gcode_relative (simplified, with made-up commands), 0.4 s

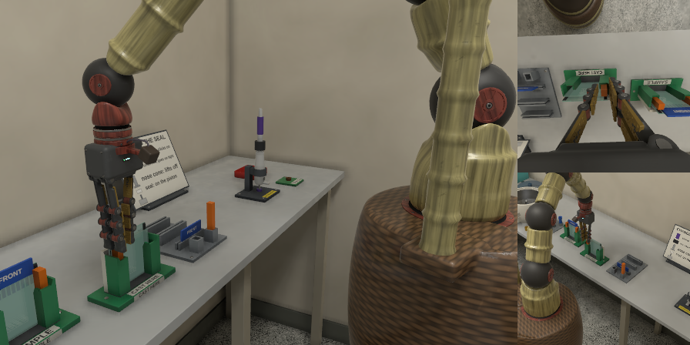R 445 443 931, 0 0 -100, -38 93 0, 23. Camera -266 746 1266, 71 -64 -28, -67 -75 1

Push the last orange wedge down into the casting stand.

G91 G1 X7.3 Y-25.1 Z24.9 A0.0 B0.0 C0.0 S25.9
